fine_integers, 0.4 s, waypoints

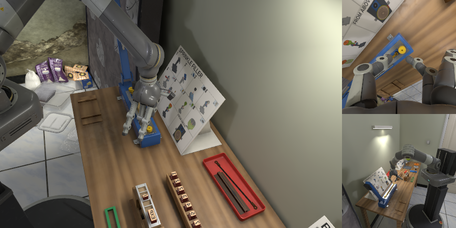R 447 -281 139, 1 0 -100, -100 -8 -1, 33, tips 0 -29 176, 30 119 162, 0 27 178, -30 125 157. Base. Camera -217 -700 868, 67 32 -67, 48 -88 6
44715,-28125,13867,-22979,21303,-93,3328,0,-2914,17590,3034,11919,16187,0,2744,17777,-3034,12497,15670,0,0,0

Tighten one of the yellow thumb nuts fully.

43743,-29301,9667,-23684,20564,-63,3308,0,-2925,17581,3034,12388,15777,0,2755,17771,-3034,12485,15681,-28,0,-7
